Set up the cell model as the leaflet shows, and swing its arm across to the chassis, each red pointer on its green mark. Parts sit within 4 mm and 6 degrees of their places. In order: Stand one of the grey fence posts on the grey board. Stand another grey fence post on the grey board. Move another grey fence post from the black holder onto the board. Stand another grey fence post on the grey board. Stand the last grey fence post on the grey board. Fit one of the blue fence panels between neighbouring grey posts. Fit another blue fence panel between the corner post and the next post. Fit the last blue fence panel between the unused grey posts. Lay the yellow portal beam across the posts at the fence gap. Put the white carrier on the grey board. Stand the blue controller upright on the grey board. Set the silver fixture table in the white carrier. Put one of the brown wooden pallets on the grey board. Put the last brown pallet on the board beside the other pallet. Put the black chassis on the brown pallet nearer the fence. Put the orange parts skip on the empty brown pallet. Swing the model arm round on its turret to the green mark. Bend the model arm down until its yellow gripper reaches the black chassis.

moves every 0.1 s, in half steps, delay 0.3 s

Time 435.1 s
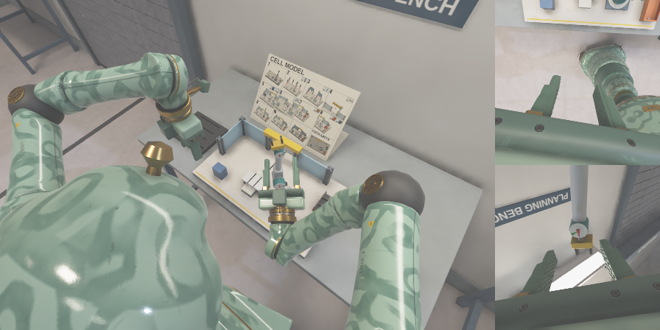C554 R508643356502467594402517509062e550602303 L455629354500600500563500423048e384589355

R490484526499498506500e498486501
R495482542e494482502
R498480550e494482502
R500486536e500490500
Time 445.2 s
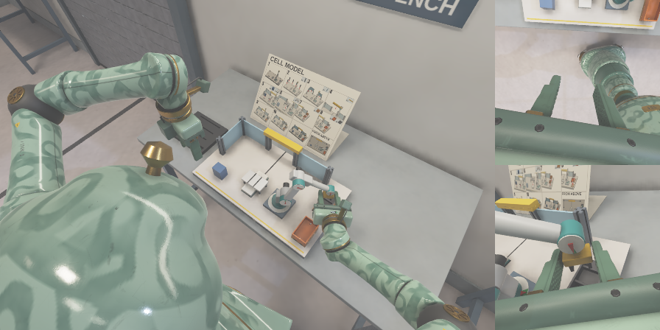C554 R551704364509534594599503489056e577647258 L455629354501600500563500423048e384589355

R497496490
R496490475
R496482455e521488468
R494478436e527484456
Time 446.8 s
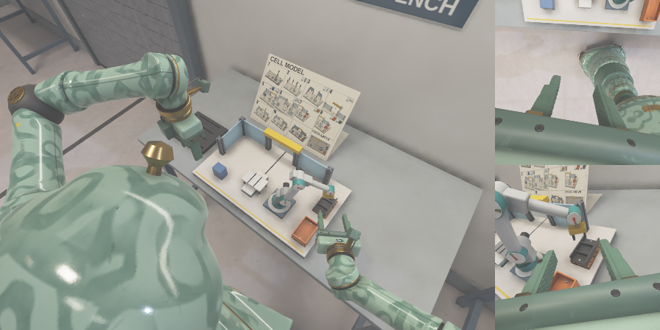C554 R549695339509534594599503490062e587641240 L455629354500600500563500423048e384589355

hold
hold
hold
hold
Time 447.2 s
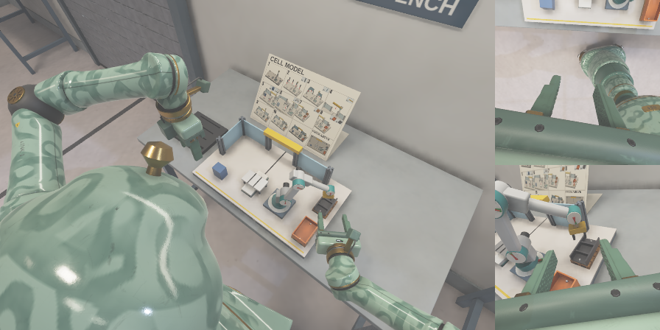C554 R549695339509534594599503490062e587642240 L455629354501600500563500423048e384589355

hold
hold
hold
hold
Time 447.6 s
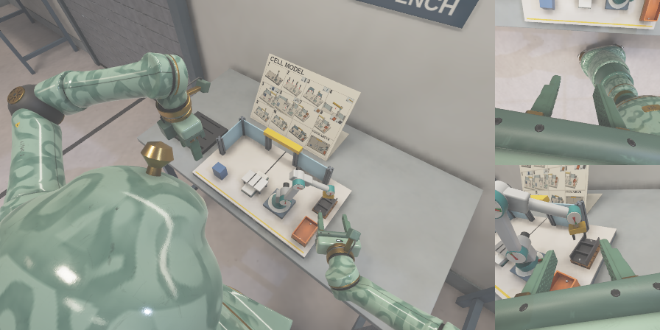C554 R549695339509534594599503490062e587642240 L455629354501600500563500423048e384589355

done
